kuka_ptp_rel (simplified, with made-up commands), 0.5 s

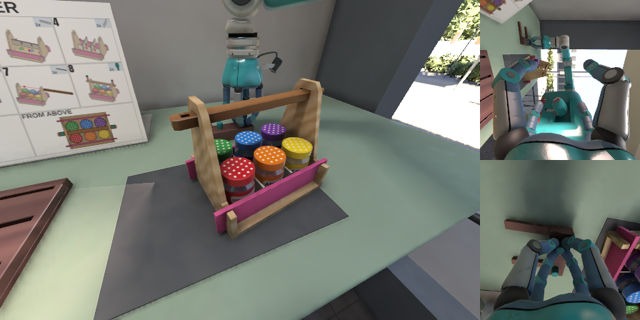R joints 77 48 -77 94 -94 82 99, 486 -186 24, -1 0 -100, -79 61 0, 11, tips 0 -12 124, 13 0 124, 0 13 124, -13 0 124. L joints 26 95 -42 111 12 57 -70, 388 290 213, 18 -98 -1, 70 12 70, 91, tips 0 53 123, 52 0 123, 0 -52 124, -53 0 123. Torso joints 396. Base. Head -24 38. Camera 156 -35 183, 72 -32 -62, -40 -92 0

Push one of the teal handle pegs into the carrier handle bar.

R: PTP_REL {A1 1.21, A2 0.92, A3 0.85, A4 0.99, A5 1.28, A6 1.39, A7 0.25}
R: GRIP(0.0)
R: SET_thumb({thumb_x 0.0, thumb_y 30.7, thumb_z -26.4})
R: SET_index({index_x -40.9, index_y 0.0, index_z -43.7})
R: SET_middle({middle_x 0.0, middle_y -40.5, middle_z -42.5})
R: SET_ring({ring_x 40.3, ring_y 0.0, ring_z -44.8})
L: PTP_REL {A1 -0.05, A2 0.05, A3 0.02, A4 0.04, A5 0.05, A6 0.01, A7 -0.06}
L: GRIP(92.0)
